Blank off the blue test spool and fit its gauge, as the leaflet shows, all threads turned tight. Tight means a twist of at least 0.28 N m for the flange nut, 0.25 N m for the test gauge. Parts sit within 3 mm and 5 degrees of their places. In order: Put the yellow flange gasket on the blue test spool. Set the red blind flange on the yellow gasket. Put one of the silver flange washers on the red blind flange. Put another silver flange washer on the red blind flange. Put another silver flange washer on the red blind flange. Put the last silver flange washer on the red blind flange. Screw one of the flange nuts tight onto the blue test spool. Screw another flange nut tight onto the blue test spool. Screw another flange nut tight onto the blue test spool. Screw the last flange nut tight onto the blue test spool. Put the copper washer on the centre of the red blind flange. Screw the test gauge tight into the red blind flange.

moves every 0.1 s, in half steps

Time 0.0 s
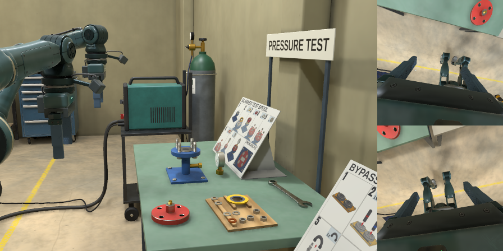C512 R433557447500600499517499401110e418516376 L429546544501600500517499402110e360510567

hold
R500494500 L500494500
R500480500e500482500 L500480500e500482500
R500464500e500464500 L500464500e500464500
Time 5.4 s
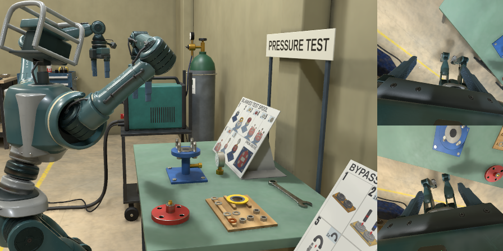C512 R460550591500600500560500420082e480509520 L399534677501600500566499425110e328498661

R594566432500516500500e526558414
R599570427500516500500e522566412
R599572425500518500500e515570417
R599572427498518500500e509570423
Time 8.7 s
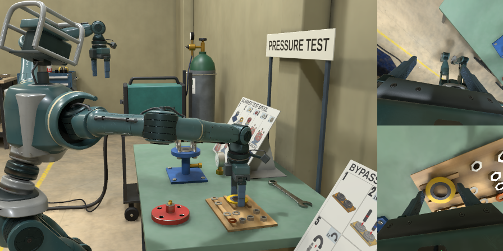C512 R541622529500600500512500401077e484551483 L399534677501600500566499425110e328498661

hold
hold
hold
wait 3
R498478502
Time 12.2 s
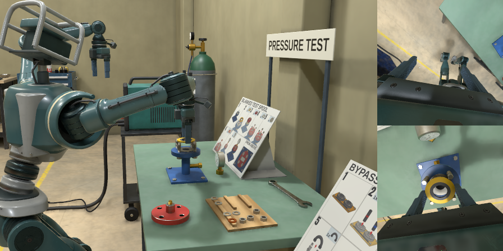C512 R499590597500600500518500402069e492531523 L399534677501600500566499425110e328498661

R500508500
R500506500
hold
hold
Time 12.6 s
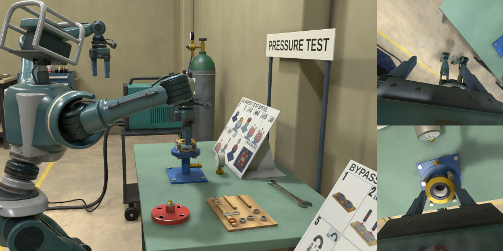C512 R499592597500600500518500402069e493531523 L399534677501600500566499425110e328498661

hold
R498514500
R498528500
R498532498
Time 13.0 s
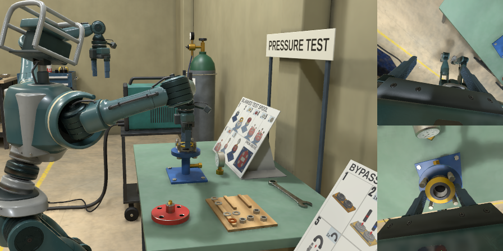C512 R499595597500600500518500402069e493532523 L399534677501600500566499425110e328498661

R500526500
R500516500
R500510500
R500504500
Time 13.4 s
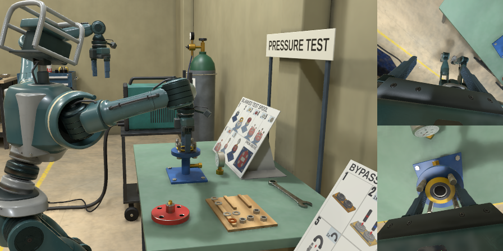C512 R499599597500600500518500402069e493534523 L399534677501600500566499425110e328498661

R500502500500500500512
hold
hold
R500502500
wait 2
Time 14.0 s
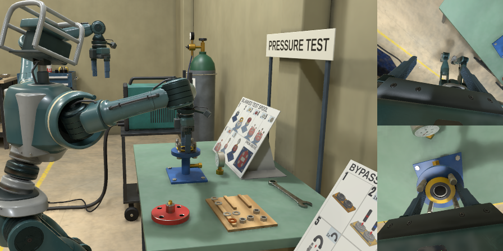C512 R499599597500600500518500402081e493534523 L399534677501600500566499425110e328498661

hold
hold
R500498500
R500480500
R500458496500500500463
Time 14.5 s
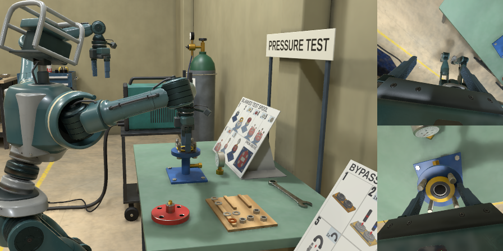C512 R499596597500600500518500402081e493534523 L399534677501600500566499425110e328498661

R499446478e491476475
R495446453
R492464415500502500500
R489484386
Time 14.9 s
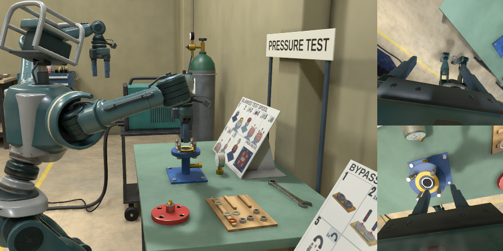C512 R497587584500600500517500402045e491531512 L399534678501600500566499425110e328498661

R489504370500502500500
R487516366
R487526366498504500500
R487532368
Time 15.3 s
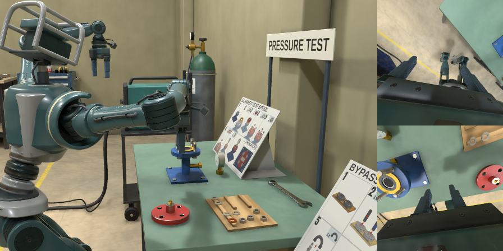C512 R494590556501600501516501401044e484542485 L399534677501600500566499425110e328498661

R487536368
R487536366498502502500
R487536368
R487538370498502500500
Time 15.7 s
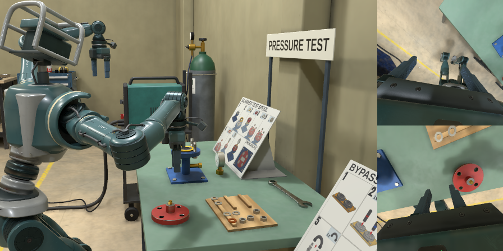C512 R491598529500600501515501401044e467561464 L399534677501600500566499425110e328498661

R486540374498504500500e383564434
R487538382e378526440
R492534413498502500500e404496457
R496532445e438486475
